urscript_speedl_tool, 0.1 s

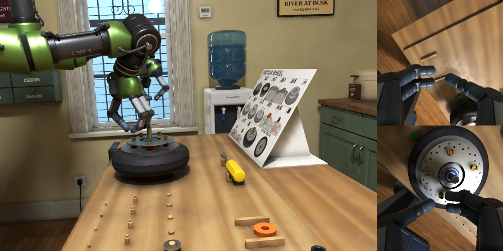R -148 152 768, 7 100 3, 84 -4 -54, 16, tips 0 -17 129, 12 16 130, -12 16 130. L -138 115 1154, 0 100 0, 91 0 -41, 16, tips 0 17 129, 12 -16 131, -12 -15 131. Base. Camera 284, -1 18 98, 100 4 0

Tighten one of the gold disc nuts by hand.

speedl(in_tool([0.000, 0.000, 0.000, 0.00, 0.00, 0.00]), a=5) # right
rq_move(222) # right
set_thumb([0.000, 0.000, 0.000]) # right
set_index([0.000, 0.000, 0.000]) # right
set_middle([0.000, 0.000, 0.000]) # right
speedl(in_tool([0.000, 0.000, 0.000, 0.00, 0.00, 0.00]), a=5) # left
rq_move(222) # left
set_thumb([0.000, 0.000, 0.000]) # left
set_index([0.000, 0.000, 0.000]) # left
set_middle([0.000, 0.000, 0.000]) # left
set_base([0.000, 0.000, 0.00])
